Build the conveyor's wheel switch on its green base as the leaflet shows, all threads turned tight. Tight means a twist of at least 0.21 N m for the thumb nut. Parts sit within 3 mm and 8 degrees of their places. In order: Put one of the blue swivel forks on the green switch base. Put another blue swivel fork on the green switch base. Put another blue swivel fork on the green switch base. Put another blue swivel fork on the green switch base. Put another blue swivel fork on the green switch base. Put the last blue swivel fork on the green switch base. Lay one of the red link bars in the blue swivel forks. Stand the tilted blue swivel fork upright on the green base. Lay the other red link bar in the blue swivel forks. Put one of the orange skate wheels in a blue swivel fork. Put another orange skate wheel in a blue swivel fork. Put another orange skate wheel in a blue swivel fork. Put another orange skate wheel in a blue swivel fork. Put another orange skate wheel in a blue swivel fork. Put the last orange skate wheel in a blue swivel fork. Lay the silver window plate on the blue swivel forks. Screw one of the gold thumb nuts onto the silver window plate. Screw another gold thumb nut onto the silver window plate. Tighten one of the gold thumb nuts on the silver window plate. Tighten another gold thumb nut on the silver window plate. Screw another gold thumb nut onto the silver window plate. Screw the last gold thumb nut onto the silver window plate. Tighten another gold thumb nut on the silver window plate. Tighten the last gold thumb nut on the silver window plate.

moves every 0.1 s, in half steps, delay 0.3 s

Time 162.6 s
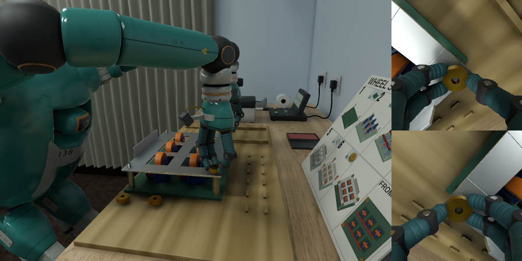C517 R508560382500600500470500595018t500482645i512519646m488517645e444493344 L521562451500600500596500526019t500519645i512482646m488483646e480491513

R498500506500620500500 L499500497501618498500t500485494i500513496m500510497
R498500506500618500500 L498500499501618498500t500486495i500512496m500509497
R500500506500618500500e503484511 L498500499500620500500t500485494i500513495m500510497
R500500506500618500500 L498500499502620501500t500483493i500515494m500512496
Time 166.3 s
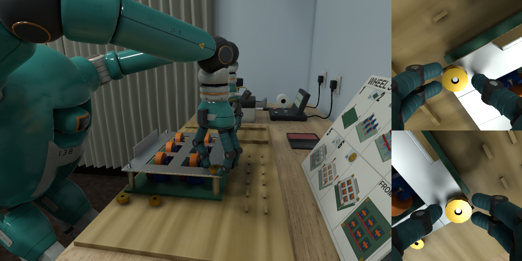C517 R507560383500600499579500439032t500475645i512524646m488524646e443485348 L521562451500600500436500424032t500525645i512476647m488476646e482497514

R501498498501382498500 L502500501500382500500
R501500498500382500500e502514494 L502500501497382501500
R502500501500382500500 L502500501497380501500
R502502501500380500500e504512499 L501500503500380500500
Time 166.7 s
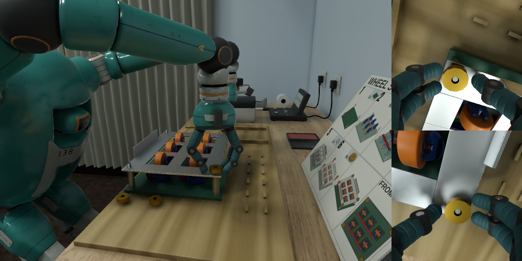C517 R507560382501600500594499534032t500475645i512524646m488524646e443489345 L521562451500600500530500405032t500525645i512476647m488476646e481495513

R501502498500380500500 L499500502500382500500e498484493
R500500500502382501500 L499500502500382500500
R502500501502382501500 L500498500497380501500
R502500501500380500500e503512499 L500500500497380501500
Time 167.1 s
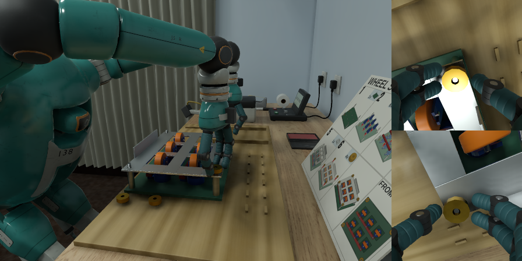C517 R507560382501600500533500595032t500475645i512524646m488524646e444492344 L522562451500600500593500463032t500525645i512476647m488476646e481492513

R501500503500380500500 L499500502500382500500
R501498503500380500500e502508501 L497500501500382500500e496482492
R502500501502382501500 L499500502499382502500
R502500501502386501500t500504500i500496500m500497500e499508497 L500500500497386501500t500496500i500505500m500504500
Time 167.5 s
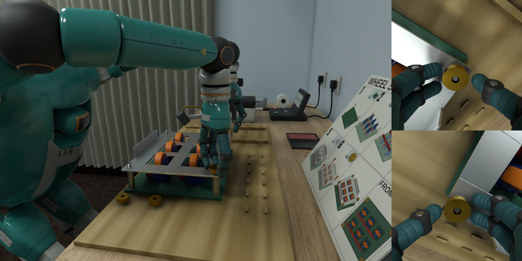C517 R507560382500600500447500585032t500475645i512524646m488524646e444495344 L522562451500600500587500549032t500525645i512476647m488476646e480490512

R500502500500406500500t500505500m500496500 L500500500498412499500m500505500
R499500502501432498500t500505500i500495500 L498500499500444500500t500496500i500505500
R499500502500464500500t500505500i500495500m500496500 L498500499500474500500t500496500i500505500m500505500
R500500500500492500500t500501500i500499500m500496500 L500500500500498500500t500498500i500501500m500501500
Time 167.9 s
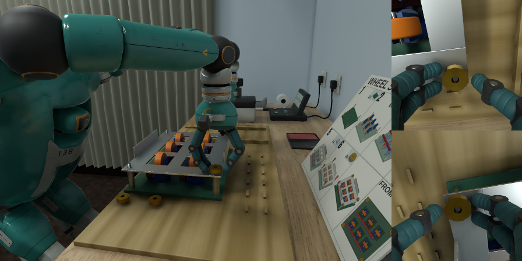C517 R508560382499600500401499516029t500476645i512523646m488523646e445497344 L521562452500600500521500598029t500523645i512478647m488477646e479486511

R500500500500522500500i500501500 L502500501500532500500t500491497i500508497m500507498
R501500498500552500500t500512496i500491497m500493498e499492502 L502500501500562500500t500482492i500514494m500512495
R501500498500584500500t500524489i500482493m500485494 L502500501500590500500t500479491i500517493m500515494e502506501
R500500500500606500500t500529485i500476490m500481491 L500498500502610501500t500481492i500515494
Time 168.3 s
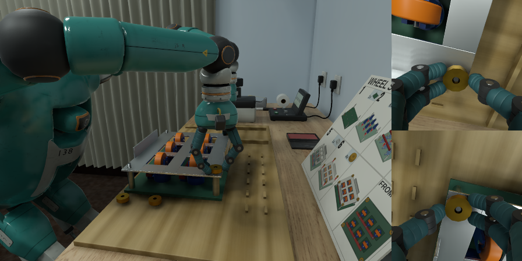C517 R508560382500600500400500496023t500479646i512520647m488519646e445498343 L521562452500600500508500600023t500521646i512481647m488481647e479487511

R498498499500616500500t500526487i500479492m500483493 L501498498503618499500t500481492i500516494m500514495
R497498501498620499500t500522489i500481493m500485494e496486501 L501498498501620498500
R497498501497620501500 L501498498501620498500
R497498501500618500500t500523489i500481493e499486504 L501500498500618500500t500479491i500518494m500516494
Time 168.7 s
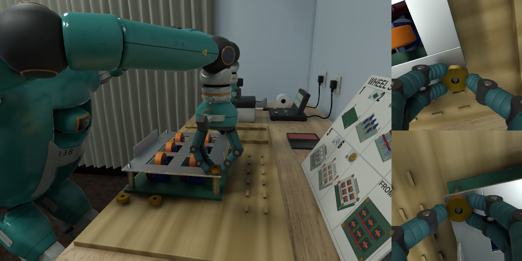C517 R508560382500600501418500558018t500483645i512519646m488516645e444496343 L521562452499600501571500571018t500518644i512482646m488483646e480489512

R497498503500618500500 L499498497500618500500
R497498503500620500500e497484503 L498498499501620498500
R497498503500620500500 L498500499501620498500t500478490i500519493m500517494
R496498505498618499500e500486506 L498500499501620498500t500479490i500518493m500516494
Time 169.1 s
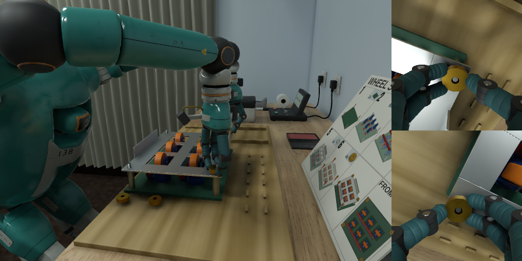C517 R507560382500600500494500600018t500482645i512518646m488516645e444493344 L521562451500600500599500490018t500518644i512482646m488483646e481493513

R498498506500618500500e503482511 L498500499500620500500i500517493
R498498506500618500500 L498500499500618500500t500480491m500515494
R500498506500620500500 L498500499501618498500m500514495e502506501
R500498506500620500500 L498500499501620498500t500481492i500516494
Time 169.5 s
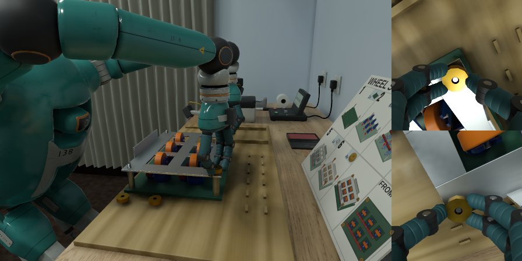C517 R507560382501600500566500575018t500482645i512518646m488516645e443491344 L521562451500600500563500422018t500518645i512483646m488483646e481494514

R500498506498618499500e502480515 L497500501501620498500t500480491i500517493m500515494
R503498505497618501500t500522490i500482493m500486495 L499500502500620500500
R503498503500620500500 L499500502500620500500
R503498503500618500500e500482513 L500500500500614500500e500504500
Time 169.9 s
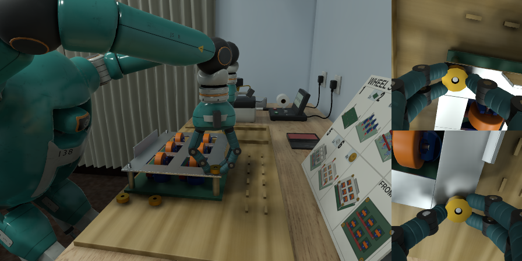C517 R507560382501600500599499485018t500482645i512518646m488517645e443487347 L521562451500600500469500405018t500518645i512482646m488483646e481497515

R503498503500598500500 L500500500501584498500
R502500501498574499500 L500500500501554498500
R502500501500542500500 L501500498500528500500
R500500500500516500500
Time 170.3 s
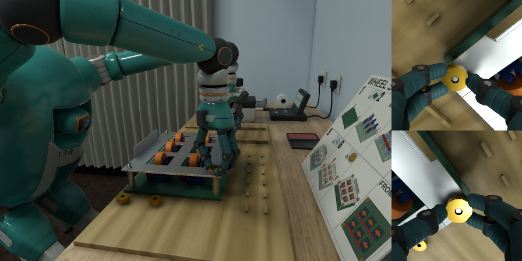C517 R507560383500600500553500415018t500482645i512518646m488518646e444483349 L521562451500600500409500459018t500518645i512482646m488484646e482498515

Rt500521491i500483494m500483494
Lt500479491i500519493m500514495
Rt500516493i500487495m500487495 Lt500484493i500515494m500511496
Rt500506498i500495499m500495499 Lt500494498i500505499m500504499
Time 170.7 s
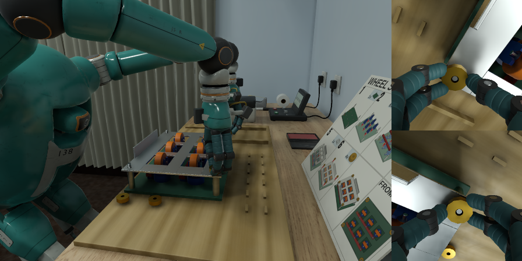C517 R507560383500600500530500405019t500482645i512518646m488519646e444483350 L521562451500600500403500475018t500518645i512482646m488484646e482499515

R501500498t500499500i500501500m500501500 Lt500501500i500499500m500499500
Rt500498500i500502500m500502500 L501498498t500502500i500498500m500498500
Rt500505499i500496499m500496499 Lt500496499i500505499m500502500
Rt500519492i500485495m500485495 L501500496500500500500t500482493i500516495m500513496
Rt500525489i500480493m500480493 Lt500470486i500525490m500523491
Rt500526487i500479492m500481492 Lt500467482i500526488m500526488
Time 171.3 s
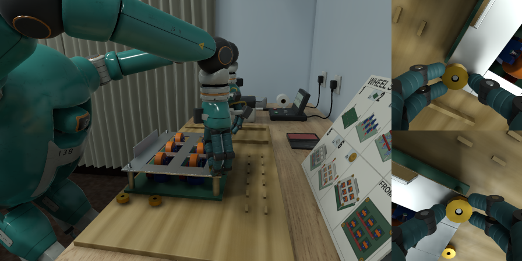C517 R507560383500600500530500405023t500480645i512520646m488520646e444483350 L521562452500600500403500476023t500521645i512480647m488482646e482499515

Rt500528485i500477490m500479491 Li500526488
Rt500531483i500475489m500477490
Rt500532482i500474488m500476489
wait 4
R500498500500504500500 L501500496500502500500
R501498498500508500500 L501500496500508500500
R503498499500524500500 L501500498500524500500
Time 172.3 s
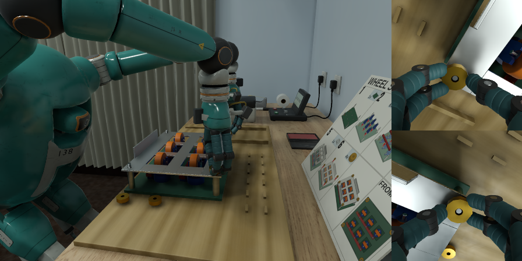C517 R507560383500600499530499405018t500482645i512519646m488518646e444483350 L521562452500600500403500475018t500518645i512482646m488484646e482499515

R503498499500540500500e500490508 L501500498498540499500
R503498499500550500500 L501500496498548499500
R503498499500554500500 L500498494500552500500i500528487m500520490
R498500499500554500500i500477490m500473488 L499498491500554500500
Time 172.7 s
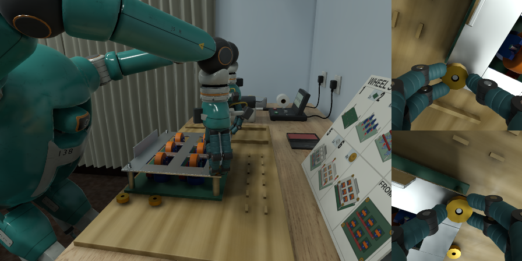C517 R507560383500600499514499401019t500482645i512518646m488518646e444482351 L521562452500600500400500492016t500518644i512481646m488487645e482499516

R496498501500554500500 L497498491500556500500m500515492
R494498500499556502500i500481491m500471487e499488510 L497498489500556500500t500470484m500513494
R494500500499556502500 L495498488500556500500
R494500500500552500500 L494498486497552501500t500473485i500529488m500507497e502500494
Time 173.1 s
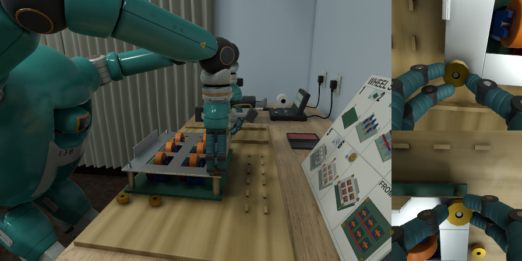C517 R508560383500600499480500402017t500483644i512514645m488521646e444481352 L521563453500600500403500525014t500518644i512480647m488491644e482500516

R494500500502544501500 L493504483497546501500t500479489m500503499e502500494
R493500502501530503500 L492504485497530501500t500482491i500529488m500502500e504502495
R490498505499514502500t500530483i500487494m500469486 L492506487497514501500t500484493i500527490m500500501e504504495
R490498505 L492506487t500485493i500525491m500499501
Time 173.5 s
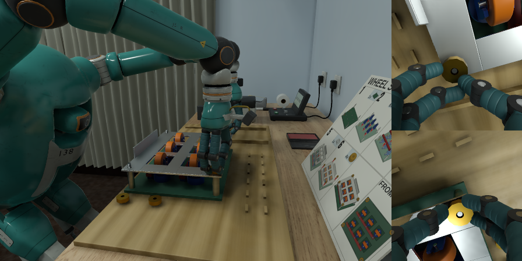C517 R509560382501600500443500418015t500484644i512511644m488521646e444479353 L522562453500600501421500561003t500510641i512478648m488503638e482500516

Rt500528484i500489495 Lt500486494i500523492m500498502
Lt500487495i500521493m500497502
Rt500527485i500490495m500470487 Lt500488496i500520494m500497502
Rt500521490i500493497m500477491 Lt500492497i500514496
Rt500507497i500497499m500492498 Lt500497499i500505499m500501500
Rt500499500i500501500m500501500 L491508489t500501499i500499499m500501499
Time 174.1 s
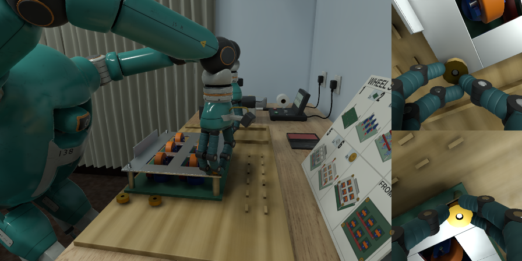C517 R509560382500600499437500422014t500484644i512510644m488521646e444479354 L522561453500600501425500566004t500511642i512479648m488500641e482500516

Rt500498500i500502500m500502500 Lt500502499i500498499m500499499
Rt500498500i500503500m500503500 Lt500503500i500497500m500497500
Rt500497500i500504500m500504500 Lt500504501i500495500m500495501
R492496506501498503500t500495500i500512501m500503500 L495504496t500512503m500483504
R487478502501496503500t500494501i500514501m500501500 L495490496500498500500t500516504i500498499m500481505
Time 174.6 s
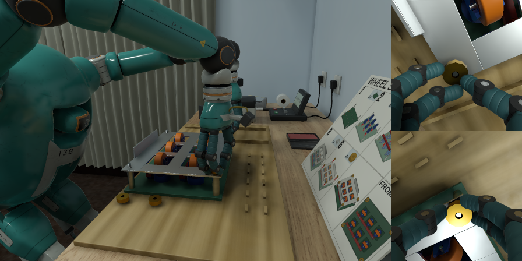C517 R508560382500600499437500422020t500480645i512512645m488523647e444479354 L521561452500600500425500567008t500513641i512477647m488499640e482500515

R478460497500492500500t500494501i500514501 L495468496500494500500t500518504i500500499m500480505
R453462483500480500500t500498501i500506501m500499500 L488444486500478500500t500506502i500501499m500485503
R423478470502466501500i500500501 L479436473500456500500t500501500i500499499
R401486461502456501500t500501500i500497500e427486419 L468458454500436500500i500498500
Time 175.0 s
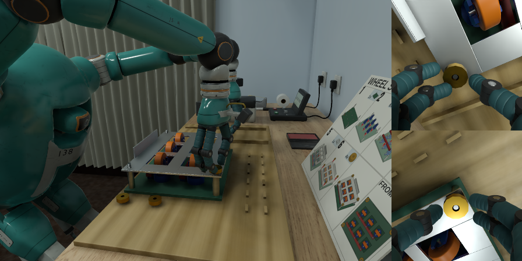C517 R506555382500600500440500420034t500474645i512525646m488526647e441476352 L521558451500600500425500566032t500527645i512474647m488481645e482499515

R390486457501452503500e418504407 L461482442499420502500e499478464
R386484456499450502500e411514409 L458496439499412502500i500499500
R388484457500448500500e405524414 L460498439500408500500
R388486457502450501500e400532423 L458502441500408500500
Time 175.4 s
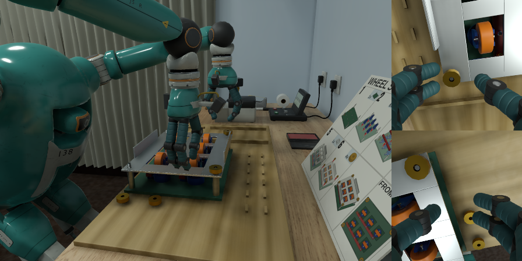C517 R486551374500600500466500406034t500474646i512526647m488525647e426473335 L514549442500600500404500526038t500528645i512473647m488473646e481493509

R390486457501452503500e401532436 L456500438500410500500
R408488465499460502500e416532453 L457500436499410502500
R433492473499470502500e437530468 L458500439498408499500
R463496484499482502500 L460502441498408499500
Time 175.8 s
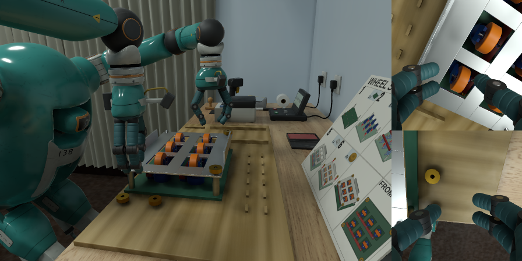C517 R462548365501600500504500400034t500474646i512525646m488525647e404479318 L505549429500600500408500460038t500528645i512473646m488473646e481489499

R487498496 L460498439499410502500
L458500439499410502500
R500500500 L458500439500410500500
L458500439500408500500e478482443
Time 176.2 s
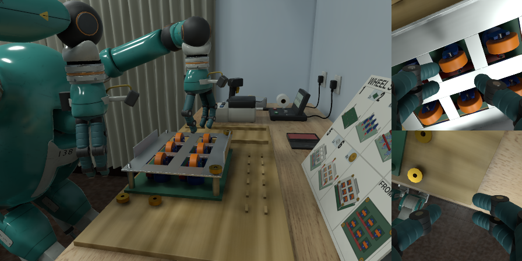C517 R452547361501600499519499402034t500474646i512525646m488525647e395483313 L496549416500600500454500411038t500528645i512473646m488473646e479487488

L458500439500408500500e474482442
L458500439498410499500e473484439
L458500439498410499500
L458500439500410500500
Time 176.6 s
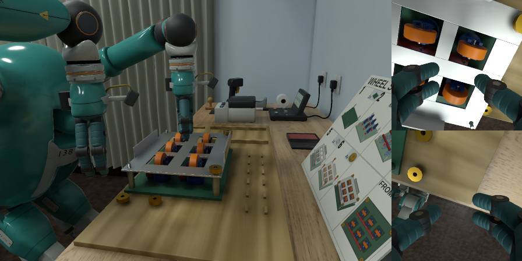C517 R452547361500600499518499402034t500474646i512525646m488525647e395483313 L487549402500600501520501402038t500528645i512473646m488473646e474483475

L458506439499410502500
L460528441500412500500
L463550444500418500500
L471572458498438499500
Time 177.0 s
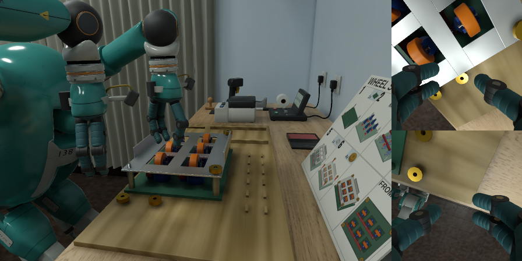C517 R452547361500600499518499402034t500474646i512525646m488525647e395483313 L478549389499600501577501436038t500528645i512473646m488473646e468482462

L483580474498462499500
L493566489500482500500
L499544497
L502520501
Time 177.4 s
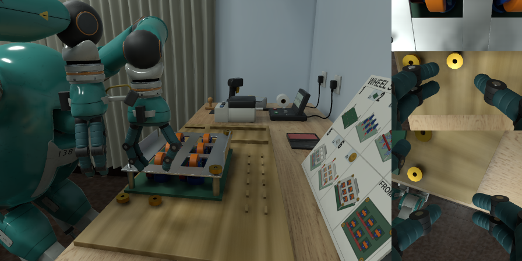C517 R452547361500600499518499402034t500474646i512525646m488525647e395483313 L472563379500600501598500478038t500528645i512473646m488473646e463488452

L500506500
L500500500
hold
hold
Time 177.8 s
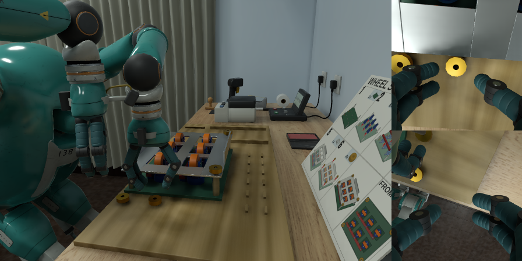C517 R452547361500600500518499402034t500474646i512525646m488525647e395483313 L471569379500600501598501480038t500528645i512473646m488473646e464492451

hold
L500510500500508500500
L501522503499514502500t500497500i500504500m500504500
L501536503499510502500t500489500i500511500m500511500
L500542500500504500500t500492498i500506499m500506499
L498534499t500499500i500502500m500502500
R500500500 L500520500t500498500i500502500m500502500
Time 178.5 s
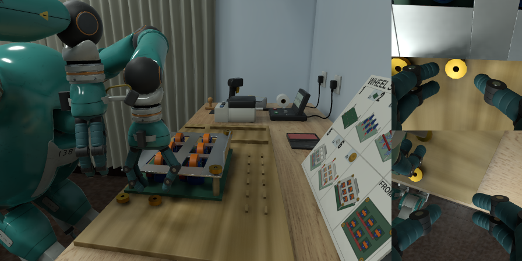C517 R452547361500600500518499402034t500474646i512525646m488525647e395483313 L471571379499600501597501475037t500528645i512473646m488474646e464493451

Lt500496500i500504500m500504500
Lt500494499i500505499m500505499
Lt500494498i500505498m500505498
Lt500493498i500506498m500506498
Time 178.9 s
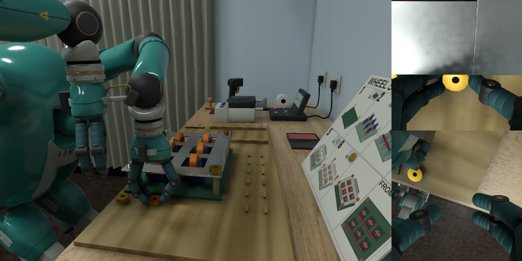C517 R452547361500600500518499402034t500474646i512525646m488525647e395483313 L471579379499600501596501473024t500521645i512480646m488480646e465497450

Lt500492497m500506498
L500492500t500491497i500506498m500507498
L500468500t500490497i500507498
L500442500i500508498m500508498
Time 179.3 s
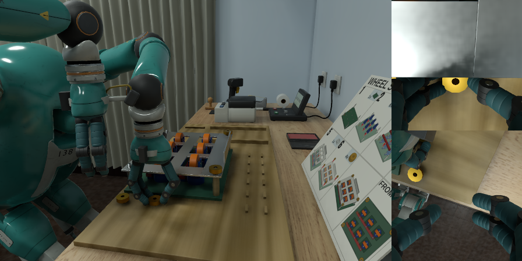C517 R452547361500600500518499402034t500474646i512525646m488525647e395483313 L471579379499600501596501473021t500520645i512482646m488482646e465497450

L500422500t500489496m500509497
L497414501t500488496i500509497m500510497
L500416515500494500500i500510497m500511497e493444521
L500428534500486500500t500487495i500511497
